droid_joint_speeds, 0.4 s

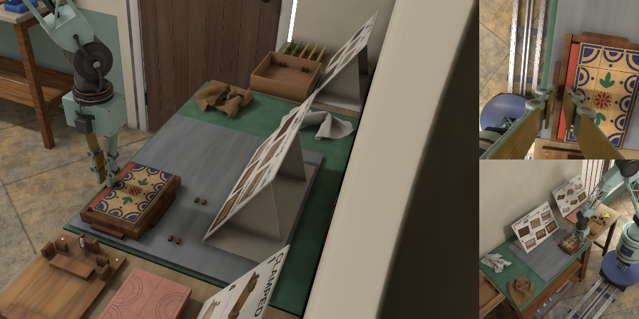R joints 34 25 129 0 26 146, 497 -317 897, 0 0 -100, 0 -100 0, 17. Torso joints 41. Base. Camera -201 -897 1645, 75 24 -61, 35 -93 7

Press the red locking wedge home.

[0.01, -0.11, -0.05, 0.00, 0.16, -0.01, 0.90, 0.000, 0.000, 0.000, 0.000]
